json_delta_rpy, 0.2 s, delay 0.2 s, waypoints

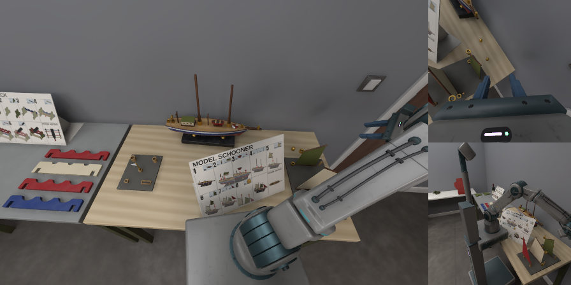R 372 -515 316, 64 23 -74, 68 -61 40, 43. Base. Head -7 51. Camera -1 140 801, 62 -8 -78, -13 -99 0

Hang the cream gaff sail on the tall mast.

{"arm": {"position": {"x": -79.3, "y": 10.3, "z": -60.0}, "rotation": {"roll": 11.3, "pitch": 10.7, "yaw": 7.9}}, "head": {"pan": 0.0, "tilt": -0.1}}
